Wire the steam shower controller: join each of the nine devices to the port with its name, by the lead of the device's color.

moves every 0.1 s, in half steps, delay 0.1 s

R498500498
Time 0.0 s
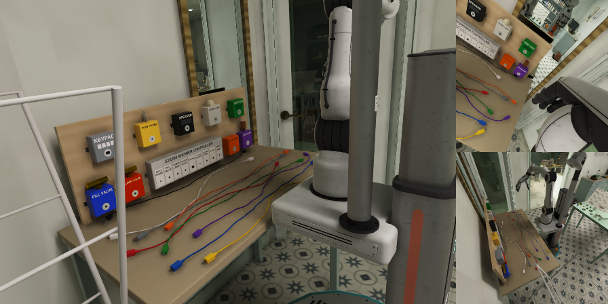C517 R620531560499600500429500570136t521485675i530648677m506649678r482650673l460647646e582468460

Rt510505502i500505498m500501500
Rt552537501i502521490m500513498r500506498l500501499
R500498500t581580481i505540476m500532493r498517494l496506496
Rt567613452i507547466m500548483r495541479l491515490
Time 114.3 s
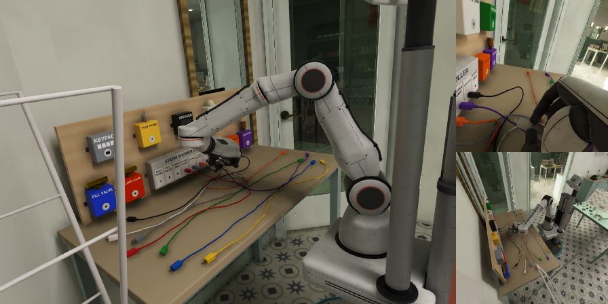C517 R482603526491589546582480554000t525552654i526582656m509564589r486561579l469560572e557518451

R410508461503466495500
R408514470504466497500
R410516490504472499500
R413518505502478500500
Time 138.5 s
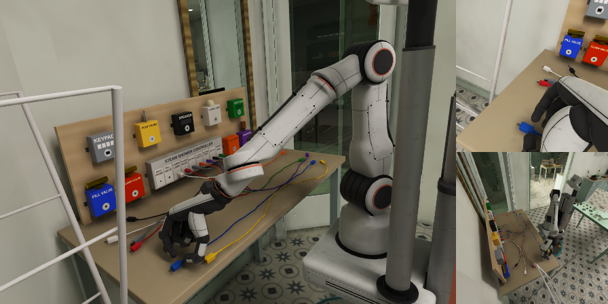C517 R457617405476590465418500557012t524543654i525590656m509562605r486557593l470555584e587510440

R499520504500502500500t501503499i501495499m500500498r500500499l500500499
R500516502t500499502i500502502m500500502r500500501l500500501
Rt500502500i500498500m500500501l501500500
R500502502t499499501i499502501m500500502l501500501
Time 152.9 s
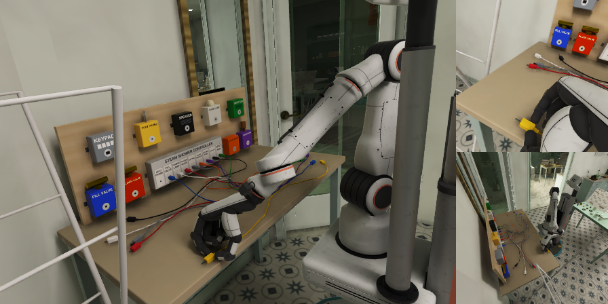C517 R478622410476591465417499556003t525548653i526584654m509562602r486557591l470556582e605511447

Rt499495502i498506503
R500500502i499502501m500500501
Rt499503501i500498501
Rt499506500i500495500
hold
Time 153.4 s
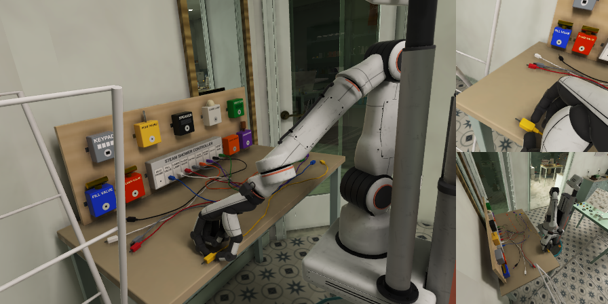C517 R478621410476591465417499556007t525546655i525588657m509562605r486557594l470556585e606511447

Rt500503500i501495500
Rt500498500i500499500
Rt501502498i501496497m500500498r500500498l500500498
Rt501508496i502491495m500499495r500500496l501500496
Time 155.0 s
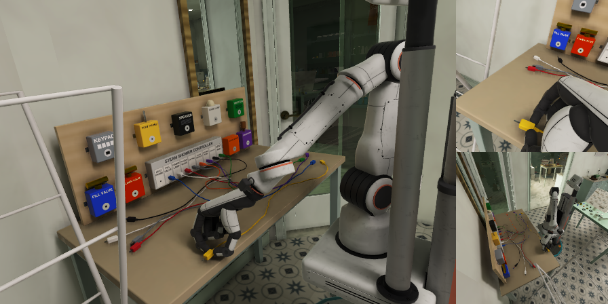C517 R477617411476591466418499557002t524550653i526583656m509564590r486560580l469559573e608511447

R445454562503524504500
R437464574505532503500t501506498i501494497
R435472581505538503500t501507497i501492496
R439478582505538505500t502509497i502491496
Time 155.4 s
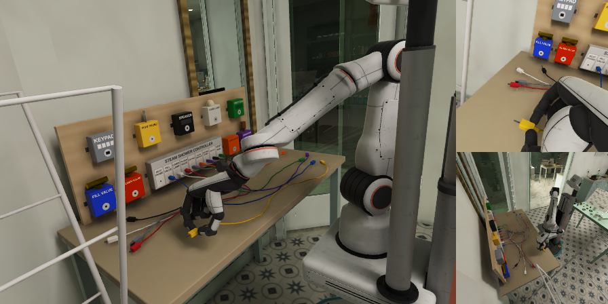C517 R464607425468591472430497572001t524550653i526583656m509564589r486561580l469559572e602510444

R444482587507538507500t502510496i502490495
R448484588507540505500t502511495i502489494
R451486590507540505500
R457490588509540504500t502512495i502488494
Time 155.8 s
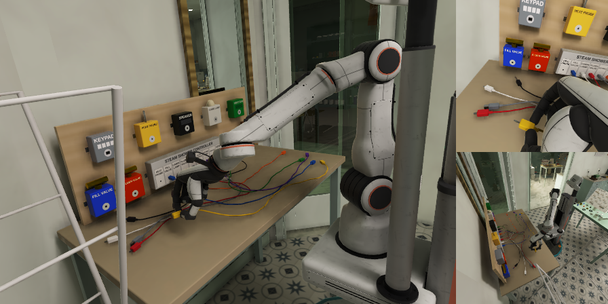C517 R452604445460591485453494588001t525551653i526582656m509564589r486561580l469559572e590510442

R464492585509540504500
R470494582509540502500
R473496581509540502500
R479498578509540502500
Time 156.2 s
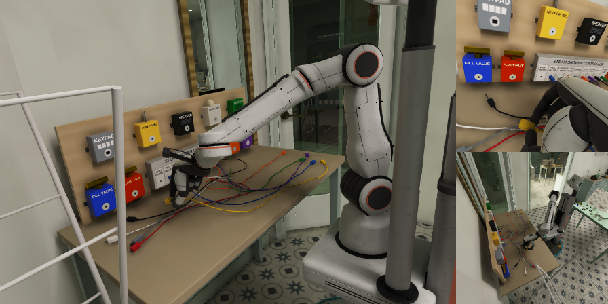C517 R444602464457590502480489597001t525551654i526582656m509564589r486561580l469559572e577511441

R482500573509540502500
R486500570508538500500
R491502567508538500500
R494502562508540500500
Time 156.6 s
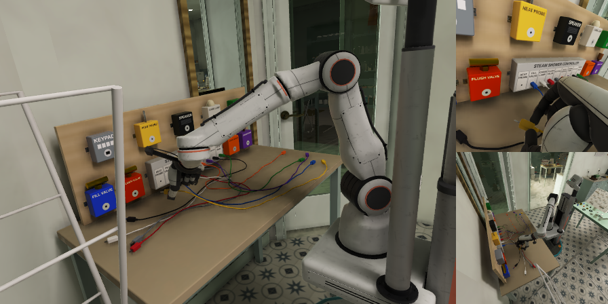C517 R441602480460590517508484598001t525551654i526582656m509564589r486561580l469559572e564515441

R497504556510540498500
R498506551510538498500
R501508545508538498500
R500510541508540498500
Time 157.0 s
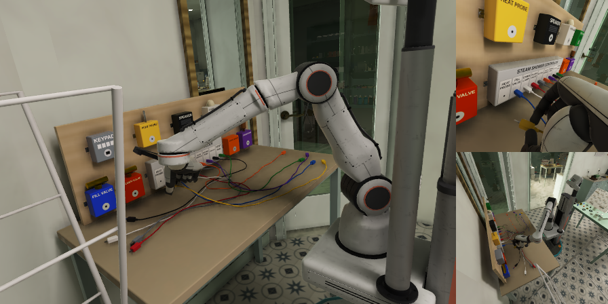C517 R441603493468589532535479591001t525551654i526582656m509564589r486561580l469559572e550521442

R494514542507538496500
R485520546505532497500
R476520544504520499500
R473516536502510500500
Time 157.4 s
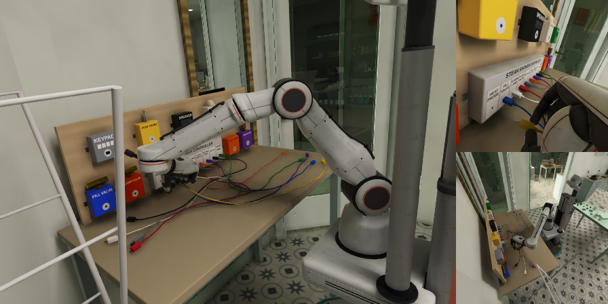C517 R439607502480589542557476579001t525551654i526582656m509564589r486561580l469559572e535531444

R482508522502502500500
hold
Rt502511496i502490495
Rt501507498i501493498m500501499r499501499l500500499
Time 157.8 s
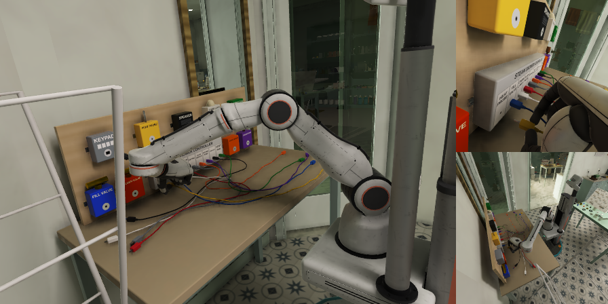C517 R436609506481588543558475577001t525551654i526582656m509564589r486561580l469559572e532534445

Rt501505498i501495498
Rt501505498
R504496497
hold
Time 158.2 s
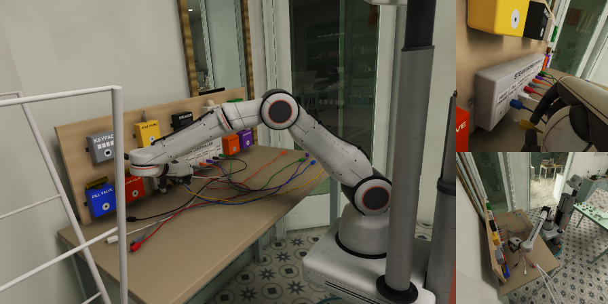C517 R436609506481588543558475577002t524550654i526583657m509565588r485562579l468559572e532534445

hold
hold
R493498507503504504500
R483498516503508505500
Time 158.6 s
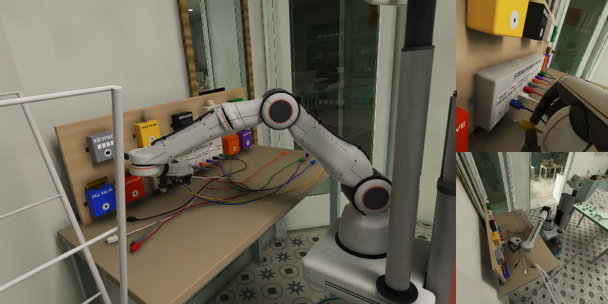C517 R436609506481588543558475577002t524550654i526583657m509565588r485562579l468559572e532535445

R478500521503508504500
R480498520503506504500t502506498i501493497m500499501l501500501
R485498515503504504500t502508497i502492496
R490498510t502509496i502491495
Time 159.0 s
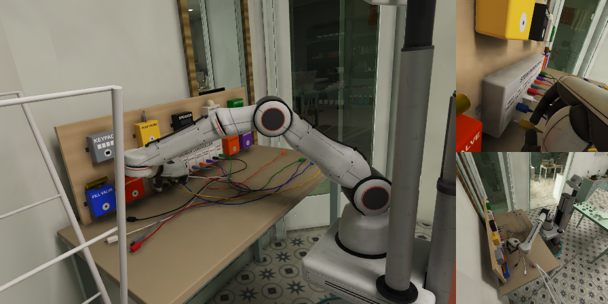C517 R431609510481587546563475573001t525550654i526583657m509564589r485562579l468559572e526540447

R492498510502502502500t501508497i501492496
R492496510t501505498i500495497m500500499
R495498507
Ri501495498
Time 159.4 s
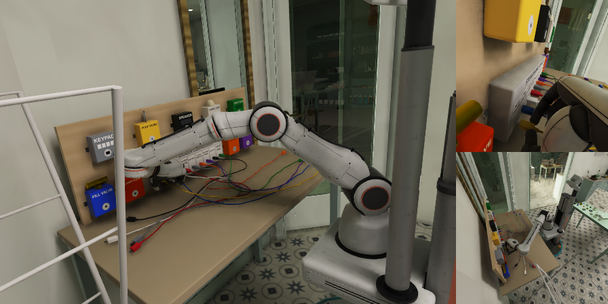C517 R429609512481586548565474572001t524551654i526583656m509564589r485562579l469559572e524543447

Rt502506498i501493497
Rt502508497i501492496m500500501
R500498502t502511496i502489495r500499500
R497498505t503516493i503484492
R493498507t504519491i504481490
